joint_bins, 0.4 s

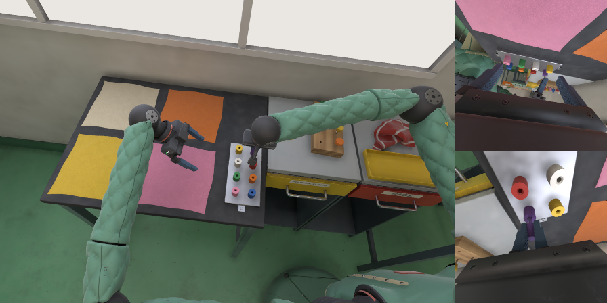R joints 106 -2 -93 95 -93 93 -67, 656 295 918, 33 -10 -94, 31 95 0, 13. L joints 95 81 -83 99 138 -98 -81, 631 516 963, -22 -67 -70, 95 -31 0, 110. Torso joints 451. Base. Camera 196 549 1709, 49 -16 -86, -19 -98 7

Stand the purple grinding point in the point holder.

127 128 127 128 127 127 128 21 128 128 128 128 128 128 128 255 128 128 128 128
